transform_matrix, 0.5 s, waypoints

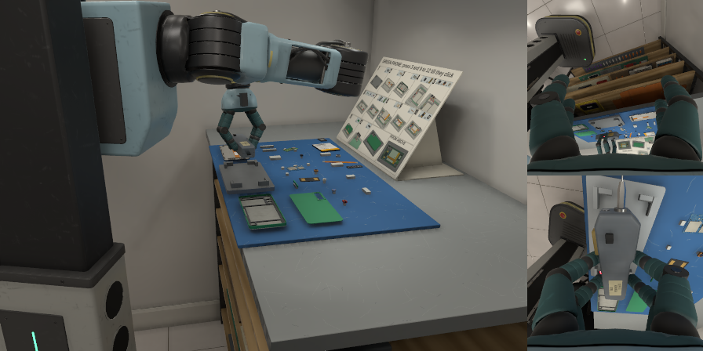R 397 -204 100, -15 -7 -99, 47 -88 -1, 32, tips 19 -22 130, 19 26 131, -19 24 131, -19 -22 131. L 443 240 186, 0 -26 -97, 100 -1 0, 112, tips 19 66 131, 19 -66 131, -19 -66 131, -19 66 131. Base. Camera -664 -434 401, 93 16 -33, 16 -99 -1
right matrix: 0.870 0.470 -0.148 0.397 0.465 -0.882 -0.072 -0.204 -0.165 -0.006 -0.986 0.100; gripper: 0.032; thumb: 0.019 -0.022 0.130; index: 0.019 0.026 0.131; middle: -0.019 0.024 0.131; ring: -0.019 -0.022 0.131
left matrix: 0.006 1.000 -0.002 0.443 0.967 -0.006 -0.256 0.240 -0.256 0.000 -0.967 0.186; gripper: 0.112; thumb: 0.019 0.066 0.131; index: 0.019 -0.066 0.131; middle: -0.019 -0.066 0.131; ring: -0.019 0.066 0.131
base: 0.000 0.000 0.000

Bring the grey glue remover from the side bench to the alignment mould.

right matrix: 0.918 0.364 -0.157 0.397 0.361 -0.931 -0.054 -0.201 -0.166 -0.007 -0.986 0.070; gripper: 0.017; thumb: 0.019 -0.002 0.123; index: 0.019 -0.007 0.116; middle: -0.019 -0.009 0.115; ring: -0.019 0.008 0.116
left matrix: 0.006 1.000 -0.001 0.443 0.966 -0.006 -0.257 0.240 -0.257 0.000 -0.966 0.187
